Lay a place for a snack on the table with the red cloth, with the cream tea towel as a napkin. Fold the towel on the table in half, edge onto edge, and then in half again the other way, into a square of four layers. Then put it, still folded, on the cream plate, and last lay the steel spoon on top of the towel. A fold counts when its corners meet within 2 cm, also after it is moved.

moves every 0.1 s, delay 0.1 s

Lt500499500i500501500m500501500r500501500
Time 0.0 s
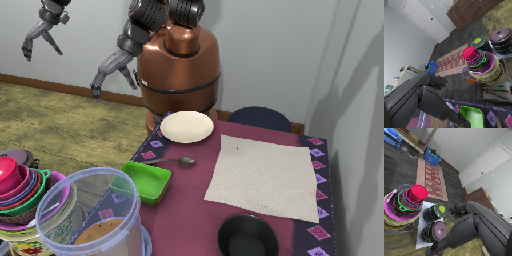C537 R372585473500600499410500457080t513490603i518589604m503590605r489590602e418502549 L447586408500600500590500543081t513510603i518411604m503411605r489410602e499492469

L506502497500498500500t500489501i500512501m500512500r500512500
L514506493500494500500i500514501
L525512487500489500500t500486501i500513501m500512500r500512500
L535516481500486500500t500488500i500511500m500512500r500512500
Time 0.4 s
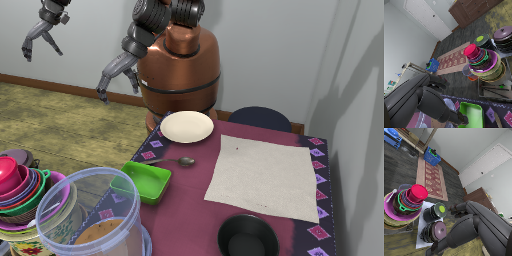C537 R372585473500600499410500457080t513490603i518589604m503590605r489590602e418502549 L451588405500600500587500549066t513501604i518423605m503421605r489420602e499492468

L540519478500483500500t500488500i500511500m500512500r500512500
L542520477500482499500t500493500i500506500m500508500r500508500
L543520477500482499500t500487499i500505499m500503499r500506500
L543521476500482500500t500497500i500503500m500504500r500504500
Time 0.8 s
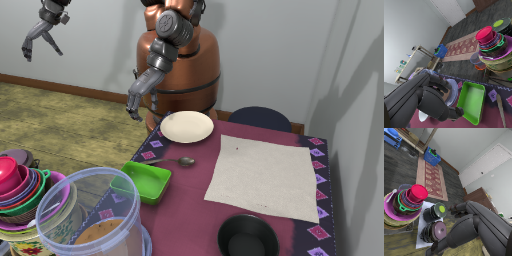C537 R372585473500600499410500457080t513490603i518589604m503590605r489590602e418502549 L469596396500600500572500569043t513489605i518434606m503433605r490432602e502495464

L543523477500482500500t500500499i500501500m500501500
L542524477500483499500t501486497i500511498m500507499
L540526478500484499500t500498500i500502500m500501500
L539529479500484500500t501487498i500508499m500504499
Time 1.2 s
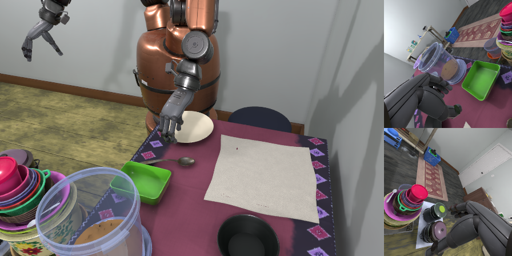C537 R372585473500600499410500457080t513490603i518589604m503590605r489590602e418502549 L487606385501600501552499586029t513480603i518440605m503437605r490436602e507502457

L536533480500486500500t499507502i500495501m500499501
L532538482500488500500t500507501
L527541485500491500500
L523542487500493499500t500504500
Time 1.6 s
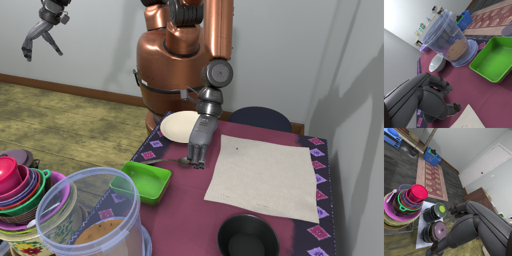C537 R372585473500600499410500457080t513490603i518589604m503590605r489590602e418502549 L502622377500600502533499594033t513483605i518438605m503437605r490436602e514514448

L517535490500495499500
L511526493499496500500
L507515496
L503505498
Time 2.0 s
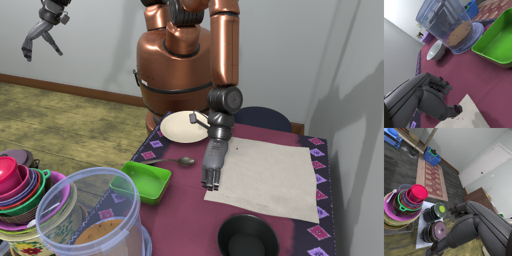C537 R372585473500600499410500457080t513490603i518589604m503590605r489590602e418502549 L509636374500600501526499596036t513485604i518437605m503437606r490436602e516527442

hold
hold
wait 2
L500502500
L499510501
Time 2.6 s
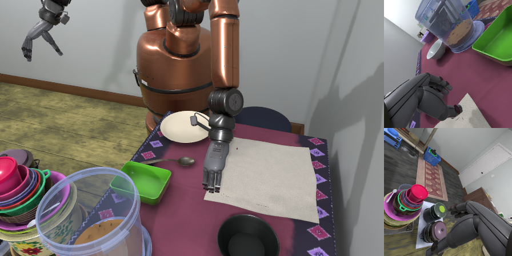C537 R372585473500600499410500457080t513490603i518589604m503590605r489590602e418502549 L509637373500600501527499596036t513485604i518437605m503437606r490436602e516528441

L498518501
L498519501
L498516500
L498512500
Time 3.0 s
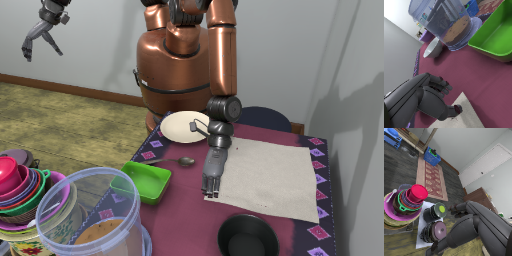C537 R372585473500600499410500457080t513490603i518589604m503590605r489590602e418502549 L509643373500600501526499596036t513485604i518437605m503437606r490436602e514533439

L500508500
L500506501501500500500
L500504501
L500503500
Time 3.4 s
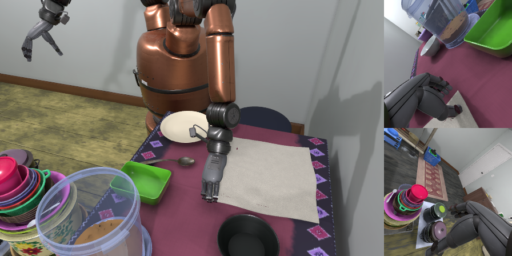C537 R372585473500600499410500457080t513490603i518589604m503590605r489590602e418502549 L508647374500600501527498596036t513485604i518437605m503437606r490436602e513536437

L500503500
L500504500
L500504500
L500503500
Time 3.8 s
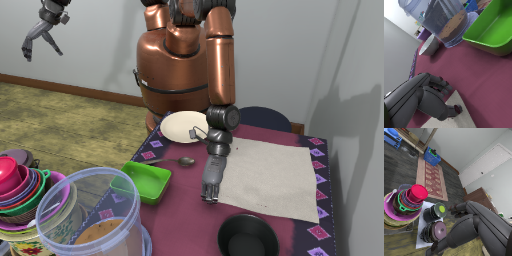C537 R372585473500600499410500457080t513490603i518589604m503590605r489590602e418502549 L508649374500600502526498596036t513485604i518437605m503437606r490436602e512538437

L500502501
L500502501
hold
hold
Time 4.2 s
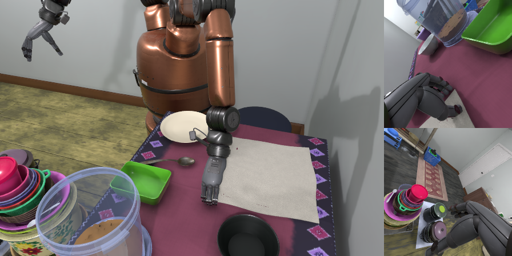C537 R372585473500600499410500457080t513490603i518589604m503590605r489590602e418502549 L508650373500600501527498596036t513485604i518437605m503437605r490436602e512539436

hold
L500502501
L500503501i500499500
hold
L500503501m500499500
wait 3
L500504501500500500500
Lt500499500r500506500
Lt500493499i500503500m500501500
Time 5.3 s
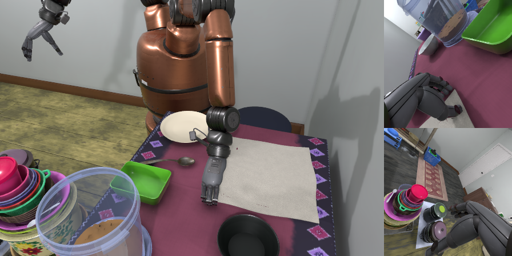C537 R372585473500600499410500457080t513490603i518589604m503590605r489590602e418502549 L508650373500600501527499596036t513485604i518437605m503437605r490436602e512539436

Lt501486498i500507499m500504499
Lt502480495i500511498m500506499
Lt502482496i500511498m500506499r500502500
Lt501489497m500505499r500503500
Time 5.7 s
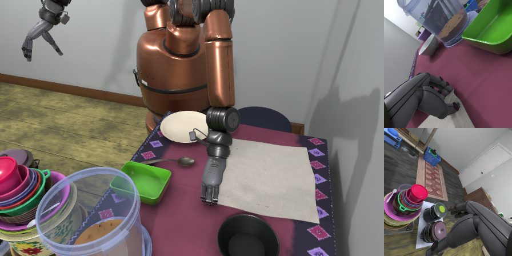C537 R372585473500600499410500457080t513490603i518589604m503590605r489590602e418502549 L508650373500600500527500596021t513474603i518441604m503440604r490442602e512539436

L501503501t499499500i500503500m500503500r500505500
L501503501t499504502i500500501m500502501r500505500
L501504502t499507503i500499501r500504500
Lt499506502i500498501
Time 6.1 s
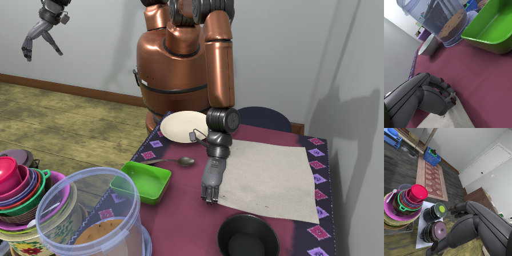C537 R372585473500600499410500457080t513490603i518589604m503590605r489590602e418502549 L508651373500600500527500596007t514466601i518449603m504444604r490446602e511540436

Lt499505502i500497501
Lt500506502i500496501m500500501r500499500
Lt499506502m500498501r500499500
L501505502t500499500i500500501m500500501r500501500
Lt501492498i500504500m500502500
Lt501490497i500506499
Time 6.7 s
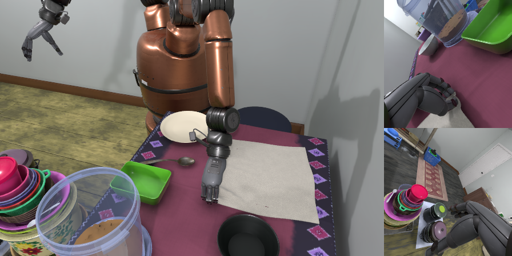C537 R372585473500600499410500457080t513490603i518589604m503590605r489590602e418502549 L508650373500600500527500596012t513470603i518447604m504445604r490448602e511539436

L501505502t501488496i500507498m500504499r500502500
Lt501490496i500507498m500504499
Li499507498m500504499r500502500
Lt501492497
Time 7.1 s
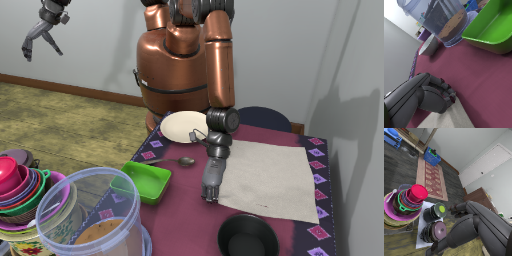C537 R372585473500600499410500457080t513490603i518589604m503590605r489590602e418502549 L508651373500600500527500596000t514462601i518450604m504448604r490450602e511540436

Lt501492497m500502500r500501500
Lt501491497i500508498m500502500r500501500
Lt501491496r500502500
Lt501490496i500509497m500502499
Lr500502500
Lm500502500
Lm500502500
Li499510497
Lt501490496
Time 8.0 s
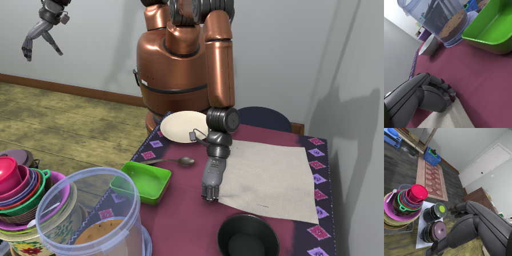C537 R372585473500600499410500457080t513490603i518589604m503590605r489590602e418502549 L508650373500600500527500596000t513462602i517451605m503452603r490454602e512539436

hold
L502501506t502489495r500501500
L505494514i500510496m500502499
L506484522t502489495i500511496
R500499501 L507472529
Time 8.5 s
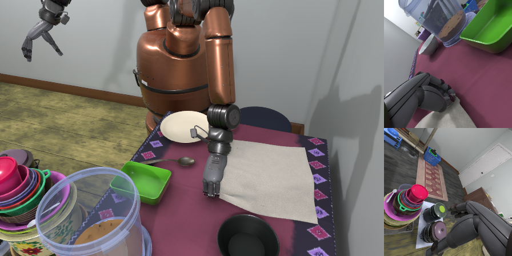C537 R372585472500600499410500457080t513490603i518589604m503590605r489590602e418502549 L510649377500600501526499596000t513462602i517451605m503452603r490454602e511537437

L509466535
L510465537
L510467539e507462523
L511470541
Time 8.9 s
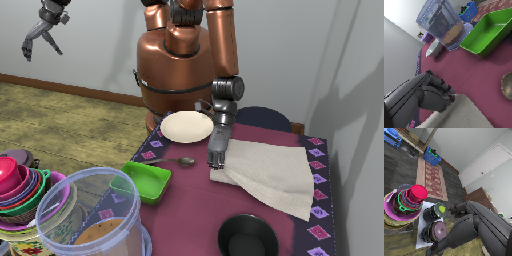C537 R372585473500600499410500457080t513490603i518589604m503590605r489590602e418502549 L513635392501600501526499596000t513462602i517451605m503452603r490455602e510521443

L512479544
L512491547500500501500
L512505546
L512518543
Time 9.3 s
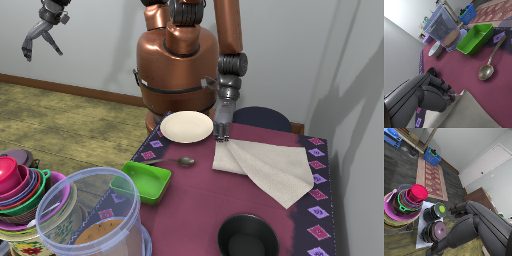C537 R372585473500600499410500457080t513490603i518589604m503590605r489590602e418502549 L519628411500600500526500596000t513462602i517451605m503452603r490455602e513509452

L511527540t502489495
L510531537e503531480
L508527530e495533478
L505520522e493528482
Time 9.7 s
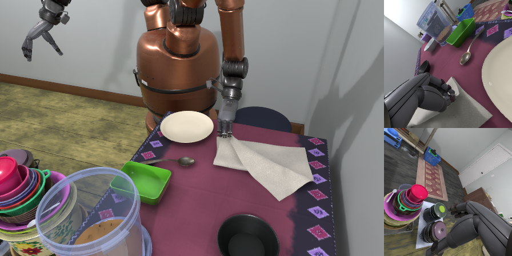C537 R373585473500600499410500457080t513490603i518589604m503590605r489590602e418502549 L524639428500600501526499596000t513462602i517451605m503452603r490455602e516517447

L503511513500499500500e495518489
hold
L500501501
hold
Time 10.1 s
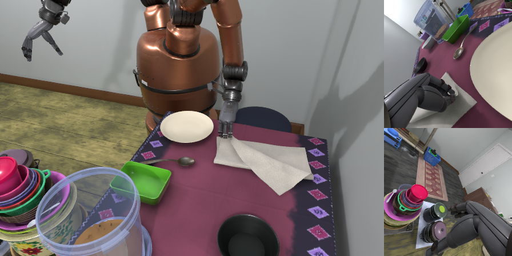C537 R372585473500600499410500457080t513490603i518589604m503590605r489590602e418502549 L525643433500600500526500597000t513462602i517451605m503452603r490455602e514526442

hold
hold
L498504504e496507495
L495509507500501500500e494513492
L493511508e493516491
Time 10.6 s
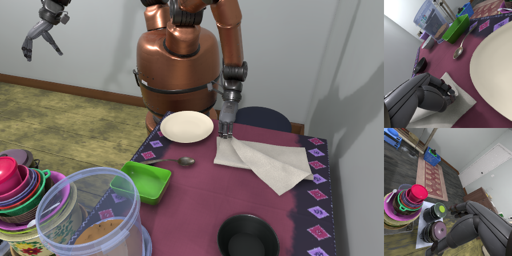C537 R372585473500600499410500457080t513490603i518589604m503590605r489590602e418502549 L524644433500600500526500597000t513462602i517451605m503452603r490455602e513527441

L495509508e491515492
L497504505e495510496
Le498503499
hold
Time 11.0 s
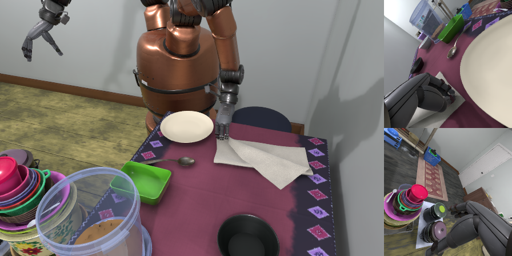C537 R372585473500600499410500457080t513490603i518589604m503590605r489590602e418502549 L522648436500600500527500596000t513462602i517451605m503452603r490455602e510533438

hold
hold
L501501500
L501503500e496506497
L500504500e494509496
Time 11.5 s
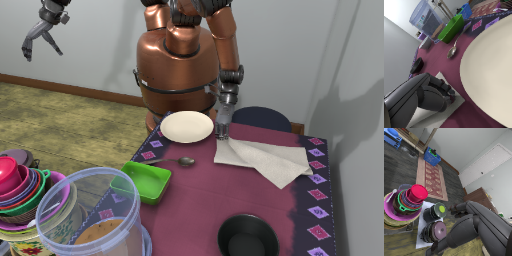C537 R372585473500600499410500457080t513490603i518589604m503590605r489590602e418502549 L522648436500600500527500596000t513462602i517451605m503452603r490455602e510533438

L499504500e493509496
L500504500e492509496
L500505500e492510496
L500500500e500500500
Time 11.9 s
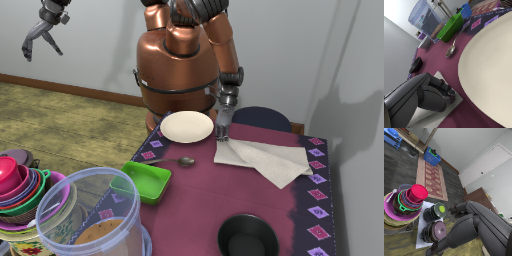C537 R372585473500600499410500457080t513490603i518589604m503590605r489590602e418502549 L522650436500600500527500596000t513462602i518451605m503453603r490455602e507536436

hold
hold
hold
hold
hold
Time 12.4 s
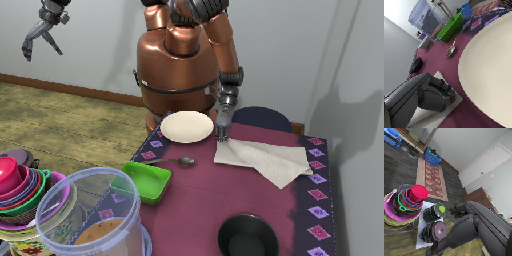C537 R372585473500600499410500457080t513490603i518589604m503590605r489590602e418502549 L522650436500600500527500596000t513462602i518451605m503452603r490455602e507536436

hold
Lt502491496i500509497m500501500e497502499
L500499501t501500500i500504499m500498501r500496500
Lt500510502i500498500m500496501r500493500e496503499
L500499501t500512503i500496501m500495502r500493500
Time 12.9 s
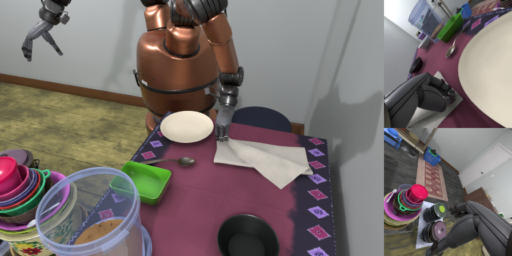C537 R372585473500600499410500457080t513490603i518589604m503590605r489590602e418503549 L522650436500600500527500596000t513462602i518451605m503452604r490454602e506537436

L502500507t500513502e495507497
L504500513t500507501i500497500e494514496
L504500517t500502501e493516495
L504499518e492517495
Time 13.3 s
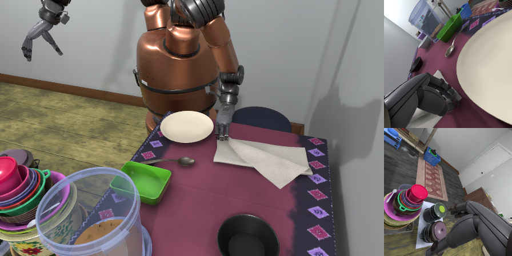C537 R372585473500600499410500457080t513490603i518589604m503590605r489590602e418502549 L523650439500600500527500596015t513474604i518447606m503447606r490447602e504540435

L505494518t500499500e494514497
L505488518e493509498
L504477515e487499499
L504469511e484491501
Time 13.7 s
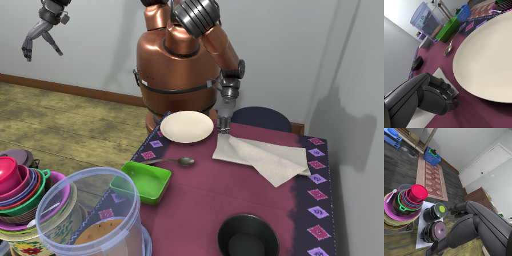C537 R372585473500600499410500457080t513490603i518589604m503590605r489590602e418502549 L525647447500600500527500596014t513474605i518447605m503447606r490447602e501545433

L504471506e488485502
L504479502
L503489501
hold
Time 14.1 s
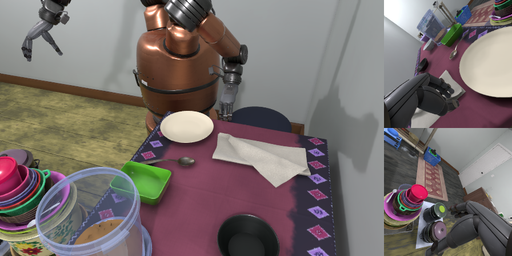C537 R372585473500600499410500457080t513490603i518589604m503590605r489590602e418502549 L527635450500600500527500596014t513474604i518447605m503447606r490447602e496540434

L501499500
hold
L501500498t500506500i500494500m500494499r500494500
L504500492500502500500t500511500i500489500m500489499r500490500
